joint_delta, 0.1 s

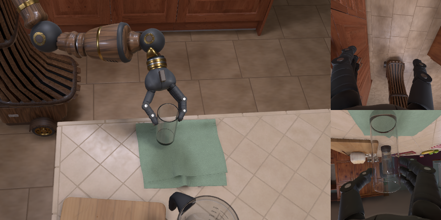R joints 28 42 72 -21 -79 -23, 579 -775 1053, 14 -88 -45, 99 15 0, 56, tips 0 -37 145, 23 38 146, 0 37 146, -23 34 147. L joints 51 0 60 0 -111 90, 698 237 975, 0 0 -100, 0 -100 0, 126, tips 0 76 145, 23 -74 147, 0 -74 147, -23 -74 147. Torso joints 800. Camera 452 -1380 2036, 11 54 -84, 99 -10 6

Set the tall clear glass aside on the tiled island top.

R530476473522598430485t500517496i500490499m500491499r500490498 L499500502500499501500
